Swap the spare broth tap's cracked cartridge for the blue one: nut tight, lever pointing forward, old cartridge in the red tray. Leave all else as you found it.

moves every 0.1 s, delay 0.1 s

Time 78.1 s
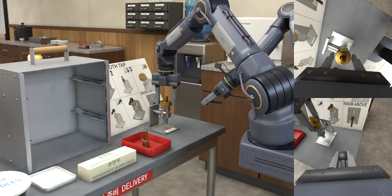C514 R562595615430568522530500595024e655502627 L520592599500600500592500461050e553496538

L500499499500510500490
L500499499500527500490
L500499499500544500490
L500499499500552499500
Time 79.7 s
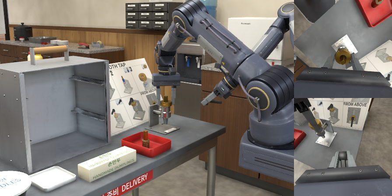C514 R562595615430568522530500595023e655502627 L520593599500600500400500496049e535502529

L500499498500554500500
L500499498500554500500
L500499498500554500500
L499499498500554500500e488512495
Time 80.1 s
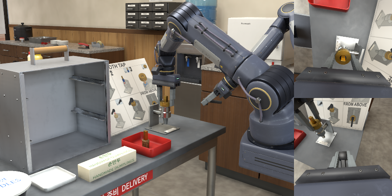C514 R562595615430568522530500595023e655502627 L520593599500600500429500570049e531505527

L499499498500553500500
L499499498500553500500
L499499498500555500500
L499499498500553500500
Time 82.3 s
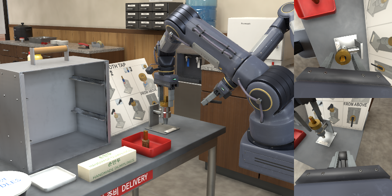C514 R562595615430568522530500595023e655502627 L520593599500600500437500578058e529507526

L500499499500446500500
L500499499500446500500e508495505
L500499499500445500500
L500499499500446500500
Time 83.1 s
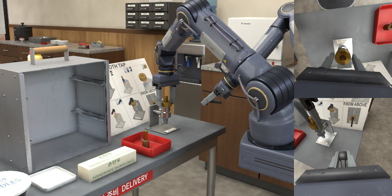C514 R562595615430568522530500595023e655502627 L520593599500600500427500432058e538500530

L500499499500447500500
L500499499500446500500e510498507
L501500499500445500500
L501500498500446500500
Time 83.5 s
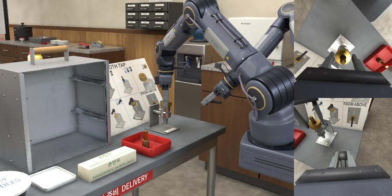C514 R562595615430568522530500595023e655502627 L520593599500600500499500400058e543498533

L501499499500446500500
L500499499500446500500
L500499499500445500500
L500499499500451500460
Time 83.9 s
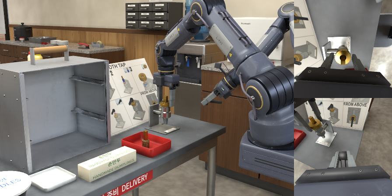C514 R562595615430568522530500595023e655502627 L520593599500600500573500432058e550497536

L500500499500472500460
L500500499500493500460
L500499498500504500460
L500499499500510500490
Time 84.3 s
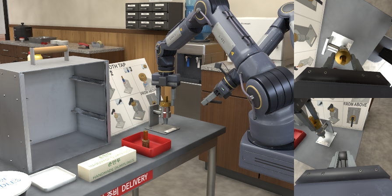C514 R562595615430568522530500595023e655502627 L520593599500600500592500460049e553497538

L500499498500527500490
L500499499500544500490
L500499498500553500500e483503491
L500499499501554500500
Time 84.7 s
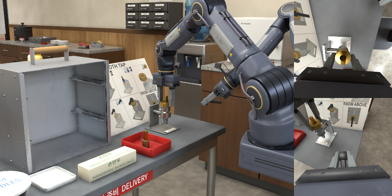C514 R562595615430568522530500595023e655502627 L520593599500600500563500422049e550497537

L500499498501553500500
L500499498500554500500
L500499498500555500500
L500499498500553500500
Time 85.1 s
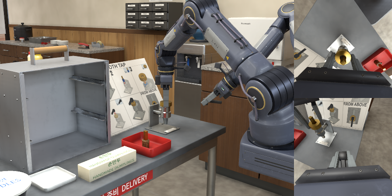C514 R562595615430568522530500595023e655502627 L520593599500600500487500401049e544498533

L500499498500553500500
L500499498500554499500
L500499498500554499500
L500499498500554499500
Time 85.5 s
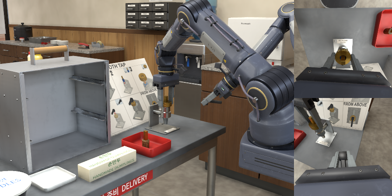C514 R562595615430568522530500595023e655502627 L520593599500600500419500441049e539500531

L500499498501553500500
L500499498501553499500
L500499498500554499500e485511494
L500499498499554500500
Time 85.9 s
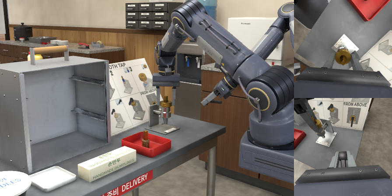C514 R562595615430568522530500595023e655502627 L520593599500600500401500516049e534503528

L500499498500554500500
L500499498500553499500
L500499498500553500500
L500499498499554500500
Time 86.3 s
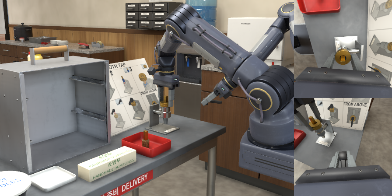C514 R562595615430568522530500595023e655502627 L520593599500600501444500583049e529506526

L500499498500553500500
L500499498500554500500
L500499498500554500500
L500499498500550500510e491512498
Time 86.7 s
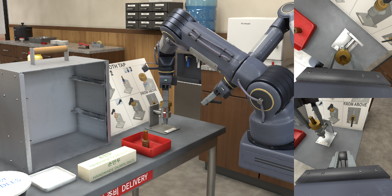C514 R562595615430568522530500595023e655502627 L520593599500600500522500598049e525510524

L500499498500529500509
L500499498500508500500
hold
hold
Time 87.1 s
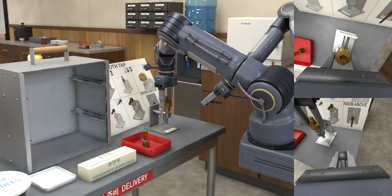C514 R562595615430568522530500595023e655502627 L520593599500600500554500584058e523513523

hold
hold
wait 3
L500499499500477500500
L500499499500454500500
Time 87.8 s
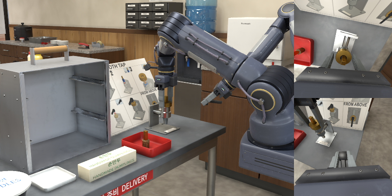C514 R562595615430568522530500595023e655502627 L520593599500600500551500586058e523512523

L500499500500445500500
L501499500500446500500
L500499499500445500500
L500499499500445500500e507494504
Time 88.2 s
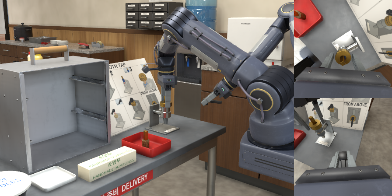C514 R562595615430568522530500595023e655502627 L520593599500600500472500596058e527509525

L501499499500444500500
L501499499500445500500
L501499499500445500500
L500499499500445500500
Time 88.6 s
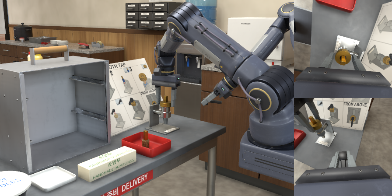C514 R562595615430568522530500595023e655502627 L520593599500600500410500544058e531505527

L500499499500445500500
L500499499500446500500
L500500499500445500500
L500500499500444500500e509497506
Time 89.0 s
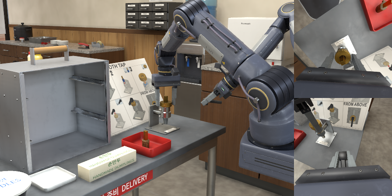C514 R562595615430568522530500595023e655502627 L520593599500600500407500464058e536502529

L501499499500444500500
L501499499500445500500
L500499499500445500500
L500499499500445500500
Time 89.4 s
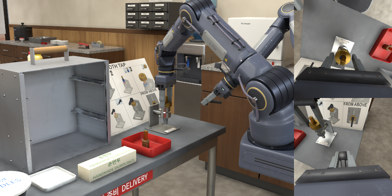C514 R562595615430568522530500595023e655502626 L520593599500600500464500407058e541499532

L501499499500446500500
L501499499500445500500
L500499498500444500500
L500499499500444500500
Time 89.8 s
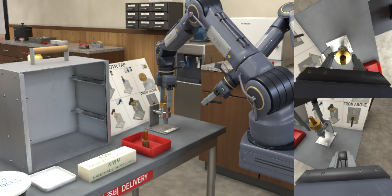C514 R562595615430568522530500595023e655502626 L520593599500600500544500410058e547498535

L500500499500445500500
L500500499500445501500e511499507
L500499499500445501500
L501499499500449500460
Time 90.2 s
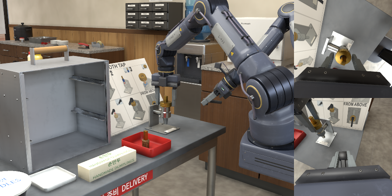C514 R562595615430568522530500595023e655502627 L520593599500600500596500472058e552497538

L501499499500470500460
L500499498500493500460
L500500499501505500500
L500500499501510500490
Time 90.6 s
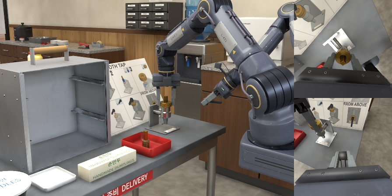C514 R562595615430568522530500595023e655502627 L520593599500600500600500507049e556497540

L500500499500527500490
L500500498500545500490
L500500498500553500500
L500500498500554500500
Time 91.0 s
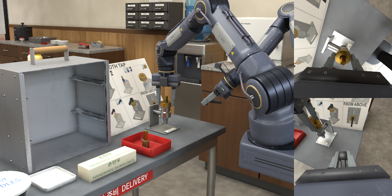C514 R562595615430568522530500595023e655502627 L520593599500600500591500459049e553496538

L500500499500555500500
L500500499500555500500
L500500499500555500500
L500500499500554499500
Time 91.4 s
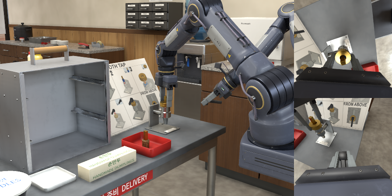C514 R562595615430568522530500595023e655502627 L520593599499600500533500405049e547497535

L500500498500555499500
L500500498500554500500
L500500498500555500500
L500500498500554500500
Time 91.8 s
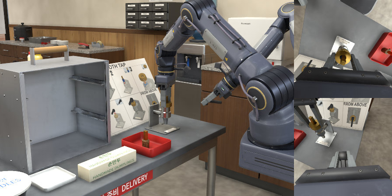C514 R562595615430568522530500595023e655502627 L520593599500600500453500412049e541499532

L500500498500554500500e484509493
L500500498500555500500
L500500498500555500500
L500500498500555500500
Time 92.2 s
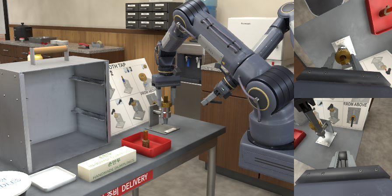C514 R562595615430568522530500595023e655502627 L520593599500600500403500474049e536502529

L500500498500555500500
L500500498500554500500
L500500498500544500500
L500500498500533500500
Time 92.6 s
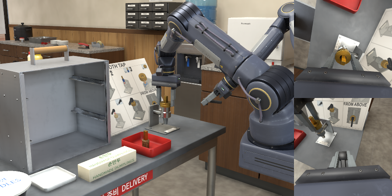C514 R562595615430568522530500595023e655502627 L520593599500600500414500551049e531505527

L500500498500528500500
L499500498500527500500
L499500498500528500500
L500500498500529500500
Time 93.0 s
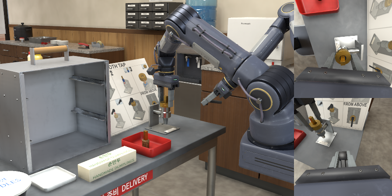C514 R562595615430568522530500595023e655502627 L520593599500600500442500581049e529507526

L500500498500530500500
L501500499500528500500
L502499499500519500500
hold
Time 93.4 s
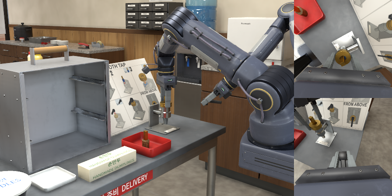C514 R562595615430568522530500595023e655502627 L520593599500600500478500597049e527508525

hold
L501499498500509500500
L501499498500518500500e495506499
L500499499500522500500
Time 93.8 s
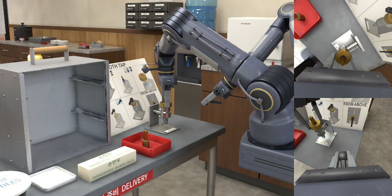C514 R562595615430568522530500595023e655502627 L520593599500600500488501599049e526509525

L501499499500525500500
L501500498500524500500
L501500498500522500500
L500500498500514500500
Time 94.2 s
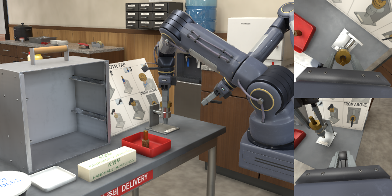C514 R562595615430568522530500595023e655502627 L520593599500600500521500598049e525511524

L500500498
L500500498500502500500
hold
hold
L501500498500511500500
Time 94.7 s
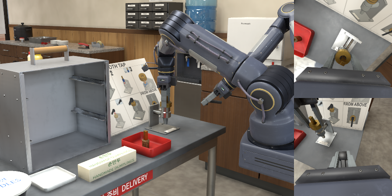C514 R562595615430568522530500595023e655502627 L520593599500600500529500596049e524511524

L501500498500520500500
L500500498500524500500
L500499498500523500500
L500499498500515500500
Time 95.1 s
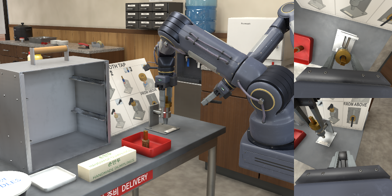C514 R562595615430568522530500595023e655502627 L520593599500600500553500585049e524512524

hold
hold
L500499498500502500517
hold
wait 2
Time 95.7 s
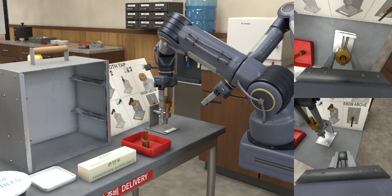C514 R562595615430568522530500595023e655502627 L520593599500600500559500581049e523513524

hold
hold
L500497499
L500484499
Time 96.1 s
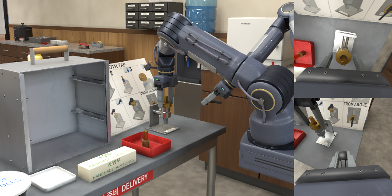C514 R562595615430568522530500595023e655502627 L520593599500600500560500580066e523513523

L500470499501500501500
L498463498503502504500
L495464494505505507500e503481483
L487473483509508511500
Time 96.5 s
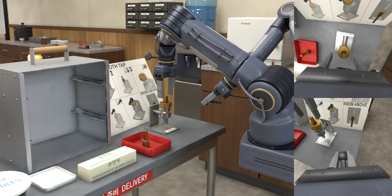C514 R562595615430568522530500595023e655502627 L519581598496600503562500578066e525507521

R498498499 L478483470512511515500
R488493494501499500500 L474489461514511516500
R477488490501497501500 L474493457516511515500
R467482487501498501500 L475496454517510514500
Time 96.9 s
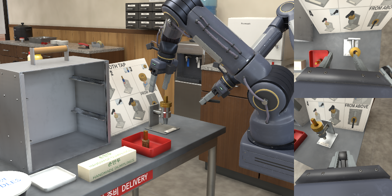C514 R558594614429567522529500596023e653501626 L510574585477595523573501568066e525496501

R461478485 L477498453516509514500
R460476484501503500500 L478499454516508513500
R461477483500506500500 L479499456516507511500
R459478483500509500500 L483498463513506508500
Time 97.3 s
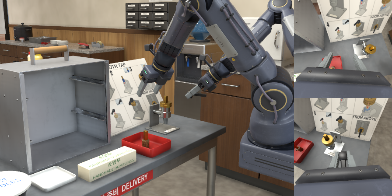C514 R542585608429567523531499595023e640496620 L499574566464580549582501558066e534485475

R460481484499513499500 L489498475509504505500
R461485486499518497500 L494499488505502503500
R464488488498521496500 L499499496
R476496492498520497500
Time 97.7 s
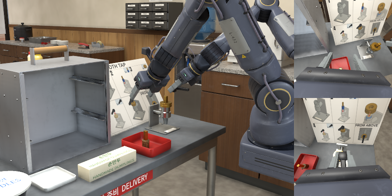C514 R523577601438569537551499586023e622494611 L494573556462571560584500554066e542481466

R489503497498517498500
R497509499499510499500
R500512500
R501508500
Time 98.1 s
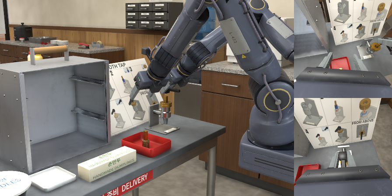C514 R518579600449572547567500574023e609498605 L494573556462571560584500554066e542481466

hold
hold
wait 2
R502499501
L502499501
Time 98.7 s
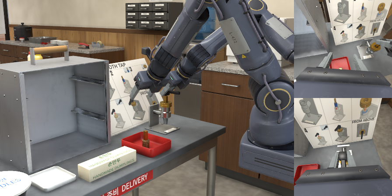C514 R518581600449572547567500574023e608499605 L494573556462571560584500554066e542481466

hold
hold
hold
R501500500
R501500501
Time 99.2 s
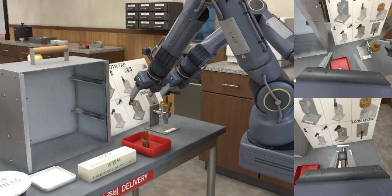C514 R518581600449572547567500574023e608499605 L495573556462571560584500554066e542481467

R501501501
R501503501
R501504500
R501504500
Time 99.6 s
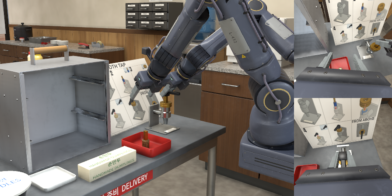C514 R518582601449572547567500574023e608499605 L495573556462571560584500554066e542481467

R501504500
R501505500
R501505500
R501505500
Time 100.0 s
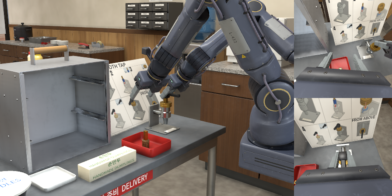C514 R518584601449572547567500574023e607500606 L495573556462571560584500554066e542481467

R501504500
R501504500
R501503500
hold
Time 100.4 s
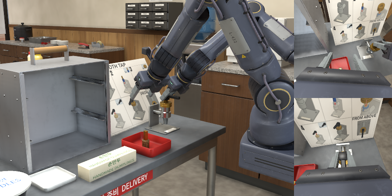C514 R518586601449572547567500574023e606501606 L495573556462571560584500554066e542481467

hold
R501499500
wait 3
R501499500500500501522
hold
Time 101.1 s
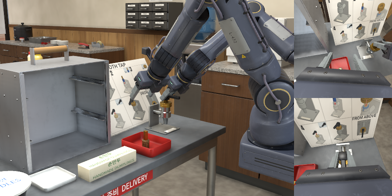C514 R518586601449572547567500574023e606501606 L495573557462571560584500554066e542481467

R501499500500500500500
hold
hold
hold
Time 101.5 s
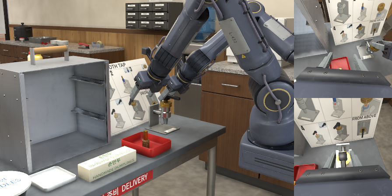C514 R518586601449572547567500574045e606501606 L495573556462571560584500554066e542481467

R503497498500500500518
R509490493
R515482488
R519476484
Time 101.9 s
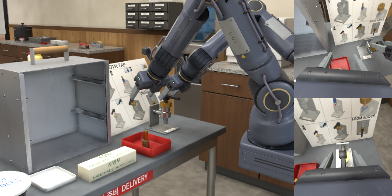C514 R521583599449572547567500574063e607500605 L494573557462571560584500554066e542481467

R520473483
R520473483
R519474484
R516478486
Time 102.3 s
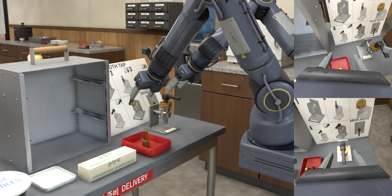C514 R529572591449572547567500574063e614492602 L495573556462571560584500554066e542481467

R512485490
R506493496
R502498499
hold
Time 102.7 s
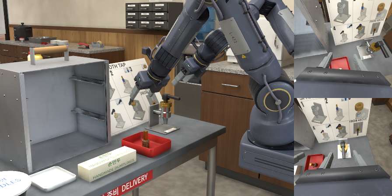C514 R532567588449572547567500574063e619487600 L495573556462571560584500554066e542481467

hold
hold
hold
hold
